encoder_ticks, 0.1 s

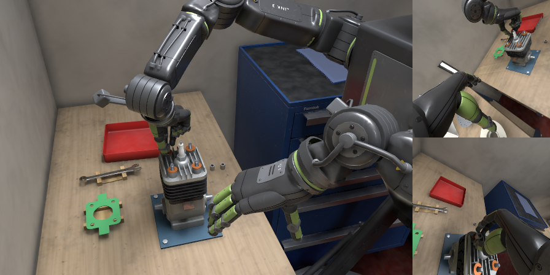R joints 111 19 -126 74 110 -109 167, 494 -230 206, -3 -5 -100, -55 -83 6, 16, tips 15 31 124, 24 63 126, 6 63 125, -10 40 66, -21 39 59. L joints 101 51 -87 118 83 -65 33, 453 113 276, 0 0 -100, -78 62 0, 96, tips 15 12 123, 21 -106 124, 4 -106 125, -13 -107 122, -28 -104 102. Torso joints 432. Base. Camera 667 438 706, -31 -76 -57, -93 38 0
3310,2265,619,2895,3296,806,3952,16,15,31,124,24,63,126,6,63,125,-10,40,66,-21,39,59,3200,2623,1058,3391,2987,1309,2424,96,15,12,123,21,-106,124,4,-106,125,-13,-107,122,-28,-104,102,432,0,0,2048

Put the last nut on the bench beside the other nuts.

3305,2263,620,2881,3309,796,3972,16,15,32,124,24,63,126,6,62,125,-10,41,65,-21,39,59,3200,2624,1058,3393,2987,1309,2424,96,15,12,123,21,-106,124,4,-106,125,-13,-107,122,-28,-104,102,432,0,0,2048
